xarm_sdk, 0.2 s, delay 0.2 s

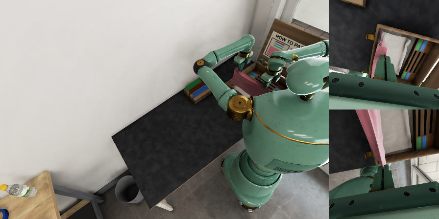R 329 58 264, 1 0 -100, 71 -70 0, 2. L 464 198 265, -2 1 -100, 71 -70 -2, 2. Base. Camera -445 364 1203, 50 25 -83, 18 -97 -19
right.set_servo_cartesian([328.5, 57.7, 264.1, 179.8, -0.2, 45.6])
right.set_gripper_position(19)
left.set_servo_cartesian([464.1, 198.3, 265.2, -178.7, 0.2, 45.5])
left.set_gripper_position(16)
base.move(0.0, 0.0, 0.0)

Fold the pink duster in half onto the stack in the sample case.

right.set_servo_cartesian([317.6, 68.7, 196.3, 179.8, -0.2, 45.5])
right.set_gripper_position(37)
left.set_servo_cartesian([455.2, 210.2, 196.5, -179.4, 0.4, 45.5])
left.set_gripper_position(35)
base.move(0.1, -0.2, 0.0)
